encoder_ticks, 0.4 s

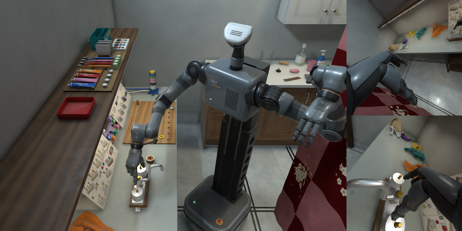R joints 24 35 -31 99 37 -61 18, 615 -143 135, -2 9 -100, 92 39 2, 70, tips 17 -13 122, 29 104 124, 6 44 75, -13 40 66. L joints -24 67 89 135 107 -114 23, 266 441 545, 0 0 -100, -100 0 0, 96, tips 17 13 122, 29 -106 123, 6 -107 125, -18 -107 121. Torso joints 775. Base. Camera 1124 593 1158, -58 -56 -60, -69 72 0
2317,2443,1690,3176,2465,1349,2254,70,17,-13,122,29,104,124,6,44,75,-13,40,66,1771,2815,3057,3589,3265,751,2314,96,17,13,122,29,-106,123,6,-107,125,-18,-107,121,775,0,0,2048

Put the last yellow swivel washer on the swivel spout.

2300,2474,1708,3229,2494,1326,2238,48,17,5,121,28,92,125,6,44,76,-13,40,66,1771,2815,3058,3589,3266,750,2315,96,17,13,122,29,-106,123,6,-107,125,-18,-107,121,775,0,0,2048
